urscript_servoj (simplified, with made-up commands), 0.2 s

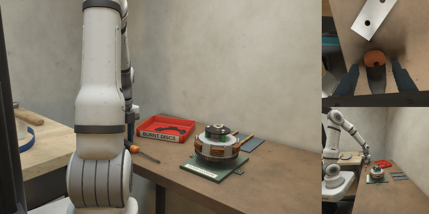R joints -52 11 127 1 42 -46, 296 307 23, -1 0 -100, 99 13 -1, 54. Torso joints 392. Camera -157 -445 384, 61 75 -26, 78 -63 2
servoj([-0.9118, 0.1941, 2.2220, 0.0101, 0.7290, -0.7943])
rq_move(129)
set_torso([0.392])

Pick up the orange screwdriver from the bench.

servoj([-0.9114, 0.2054, 2.2319, 0.0111, 0.7043, -0.7961])
